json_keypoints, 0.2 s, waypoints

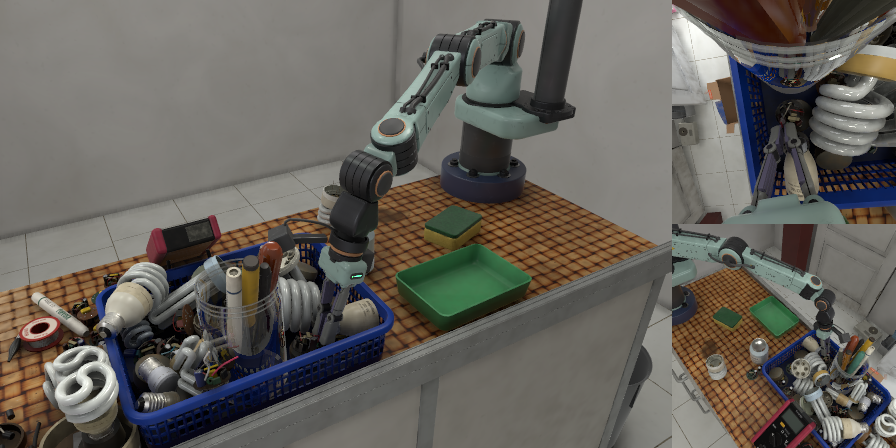R 522 301 56, 29 2 -96, 12 -99 2, 3. Camera 751 774 508, -40 -77 -50, -88 47 -2
{"arm": {"points": [486.8, 298.9, 171.2, 520.5, 312.3, 56.2, 523.2, 289.4, 56.7]}}

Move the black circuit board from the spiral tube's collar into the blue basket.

{"arm": {"points": [487.0, 298.7, 171.1, 520.1, 317.0, 56.0, 524.1, 284.2, 56.7]}}
